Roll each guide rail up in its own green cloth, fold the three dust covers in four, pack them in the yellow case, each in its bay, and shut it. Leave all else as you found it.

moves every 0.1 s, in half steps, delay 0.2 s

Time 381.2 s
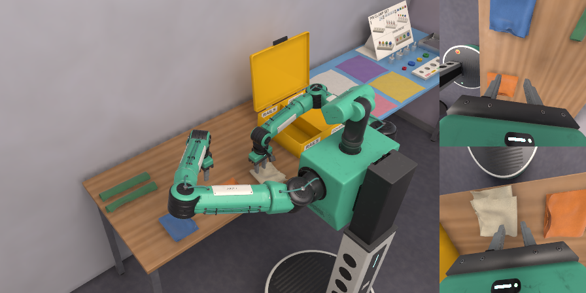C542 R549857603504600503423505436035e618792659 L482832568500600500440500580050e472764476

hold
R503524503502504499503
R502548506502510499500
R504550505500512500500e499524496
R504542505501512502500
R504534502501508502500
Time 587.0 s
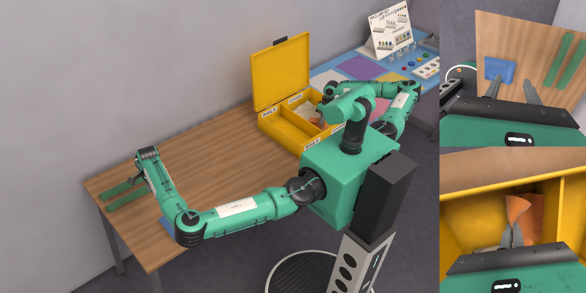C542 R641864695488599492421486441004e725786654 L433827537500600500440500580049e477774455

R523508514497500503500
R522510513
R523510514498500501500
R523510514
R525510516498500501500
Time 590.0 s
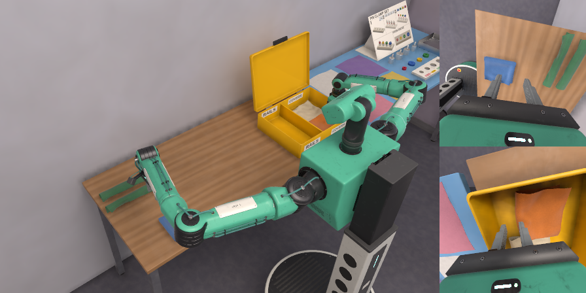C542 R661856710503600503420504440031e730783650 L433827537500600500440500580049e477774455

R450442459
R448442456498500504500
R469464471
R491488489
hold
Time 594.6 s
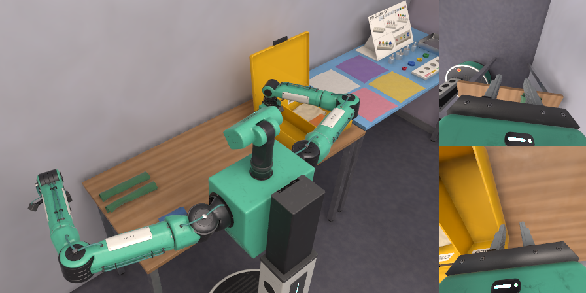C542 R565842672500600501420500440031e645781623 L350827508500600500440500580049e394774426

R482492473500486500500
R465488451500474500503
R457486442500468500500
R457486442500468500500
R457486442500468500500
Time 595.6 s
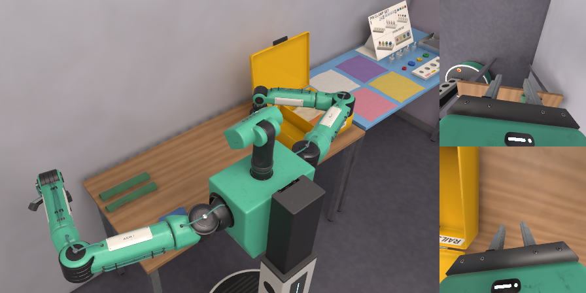C542 R546838647500600501457501410034e637780628 L350827508500600500440500580049e394774426

R460494445498468501500
R458496444498468501503
R458496446500470500500
R458496446500468500500e453492523
R458498446498466501500e449488521
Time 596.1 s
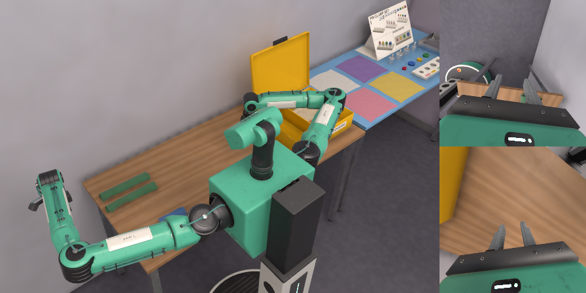C542 R535836633500600500484500401037e627779633 L350827508500600500440500580049e394774426

R458498446498468501500e446492521
R461500447500468500500e443502521
R462502448500466500500e445502519
R461502447498466501500e437496516
R459502448500466500500e438500517
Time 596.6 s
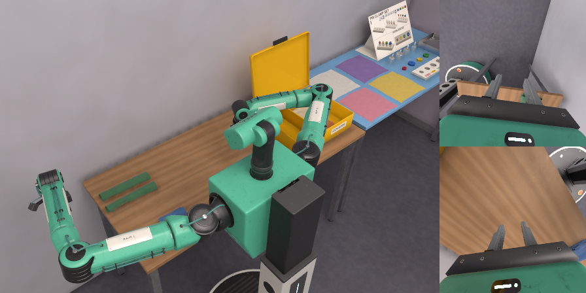C542 R523836619500600500515500401037e612778639 L349827508500600500440500580049e394774426

R461502449500466500500e435502514
R461502449498466501503
R462504448498466501500
R461504449500466500500
R461504449500468500500
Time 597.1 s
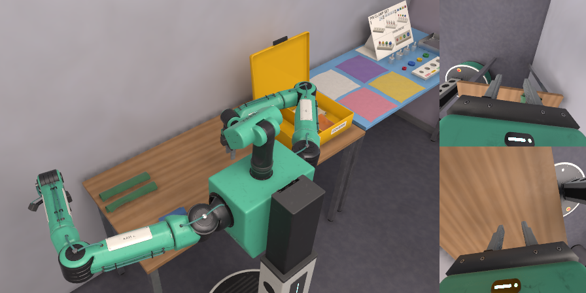C542 R511837604500600500547500412040e594778643 L349827508500600500440500580049e394774426

R462504451498468501500
R462506451498466501500e432500499
R461506449501466502500
R461504449501466502500
R459506451498466501503
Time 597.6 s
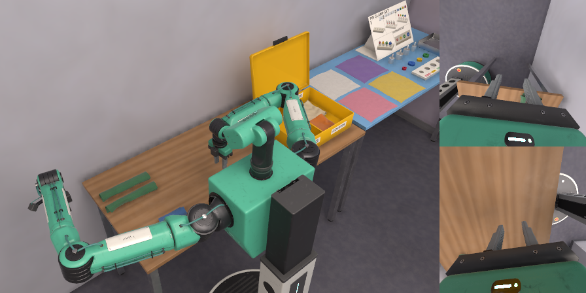C542 R500839590500600500573500432040e574778642 L349827508500600500440500580049e394774426

R458506449498466501500
R458506449500466500500
R458506449500466500500
R457508448500466500500e425500475
R457510448500466500500 Le498502504
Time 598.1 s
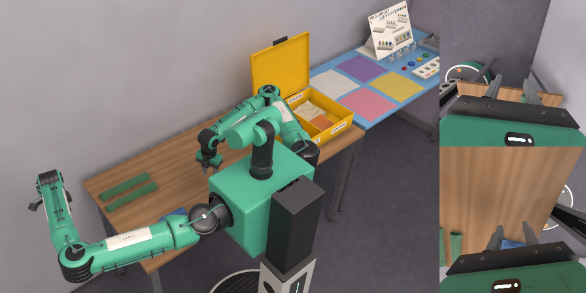C542 R487841576501600500591499459043e553780638 L349827508500600500440500580049e394774426

R455510449500466500500
R455512449500466500500
R455512449500466500500
R457516448500466500500
R454516447500466500500
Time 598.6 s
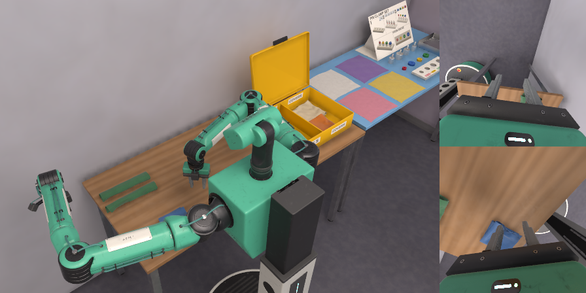C542 R474844562502600500600498492043e533782629 L349827508500600500440500580049e394774426

R454518447500466500500e436504455
R454518447500466500503e439506452 Le497506505
R452518449500466500500
R452518449500466500500
R454520447500464500500
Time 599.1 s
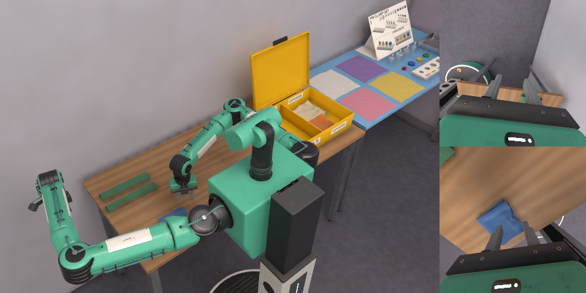C542 R460850547503600501597497525046e516785616 L349827508500600500440500580049e394775426

R452522449500464500500
R452522449500466500500
R455520452500468500500
R474510470500480500500
R494502490
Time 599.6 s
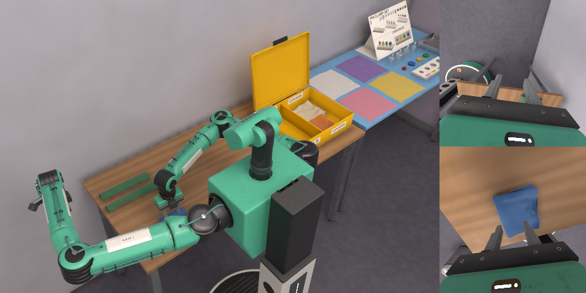C542 R446856533504600502583495556046e502790600 L349827508500600500440500580049e394775426

R503498500
hold
hold
hold
R504520502
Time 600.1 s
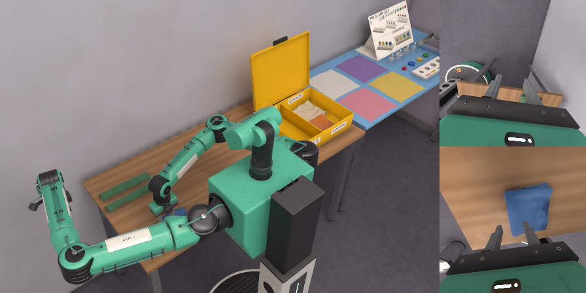C542 R444857531504600502580495560046e502790599 L349827508500600500440500580049e394775426

R505542506
R507544508e502520499
R505538506501502502500e502514499
R505532503
R506528500
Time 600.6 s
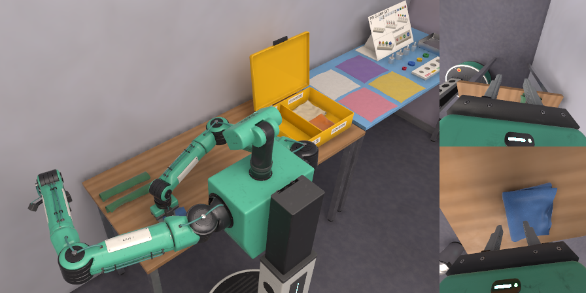C542 R444865532504600503580496560046e502794599 L349827508500600500440500580049e394775426

R504524502
R503522500
R503516500
R504512499
hold
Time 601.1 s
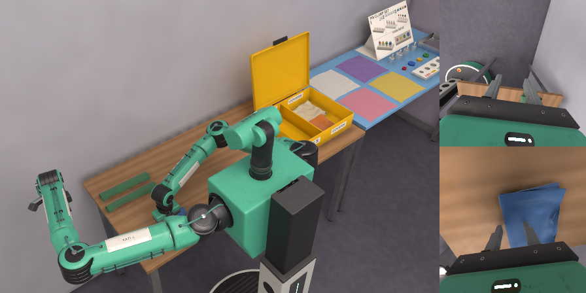C542 R445873532503600503580495559046e502798599 L349827508500600500440500580049e394775426

R503500500
hold
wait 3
R503500500
R503504500
R503506500
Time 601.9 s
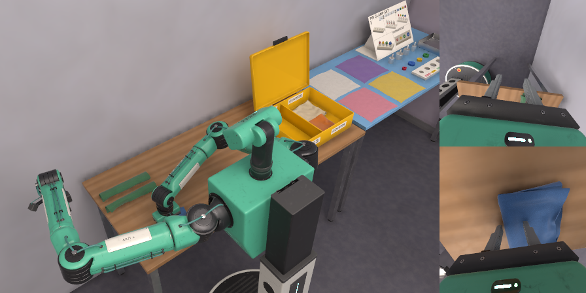C542 R445875532503600503580496559046e503799599 L349827508500600500440500580049e394775426

R502504499
R502504499
R503504500
R503504500
R503504500498500501493
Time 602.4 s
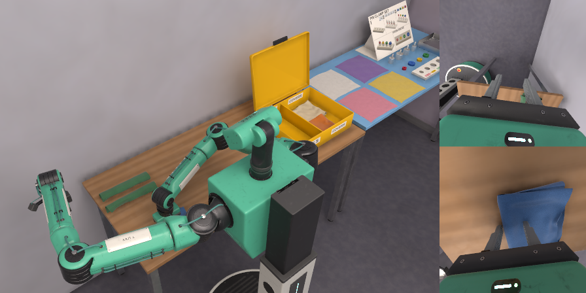C542 R445876532503600503580495560046e503800598 L349827508500600500440500580049e394775426

R506504500
R507504502500500500490
R508504503
R508504503498500501491
R508504503
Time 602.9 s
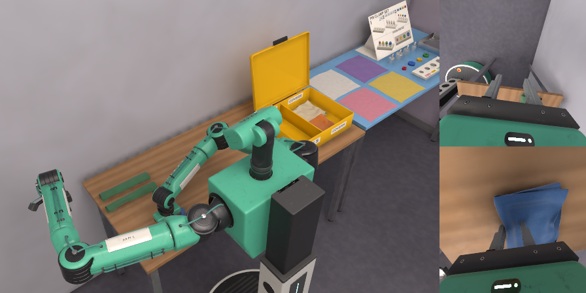C542 R446876533504600503580495560032e503800599 L349827508500600500440500580049e394775426

R507504505498500501494
R510504505500500500500
R508504503500500500493
R508504506
R508504506500500500493
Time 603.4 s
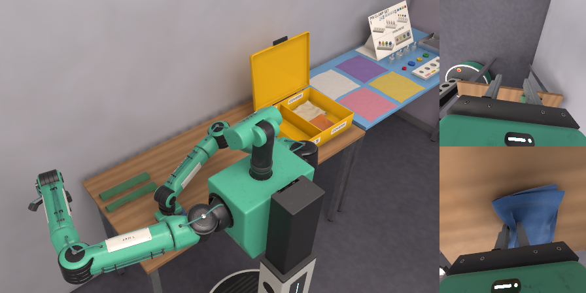C542 R447876534503600503580496560013e504799601 L349827508500600500440500580049e394775426

R510504505500500500493
R510504505
R510504505
R510504505
hold
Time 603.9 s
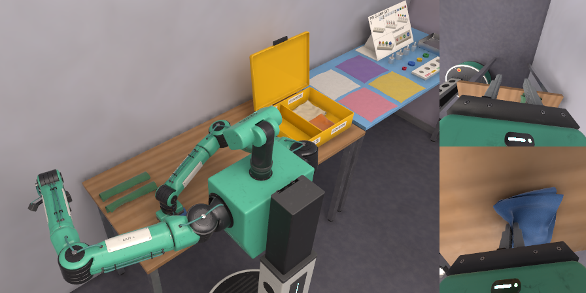C542 R448876535503600502580496560005e505799602 L349827508500600500440500580049e394775426

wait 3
R504506502
hold
hold
R505494503
R507482502
R507472502
R507468502
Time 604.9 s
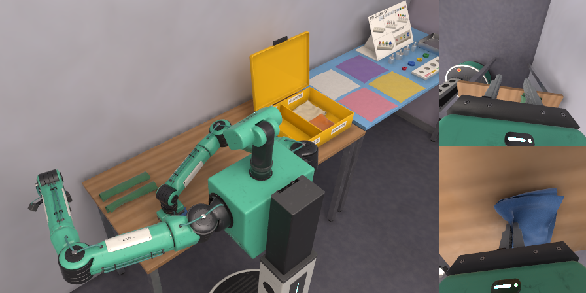C542 R449875536503600502580496560004e506799603 L349827508500600500440500580049e394775426

R505468503
R507468505500500503500
R507468505
R507468505498500501500
R508468503498500501500
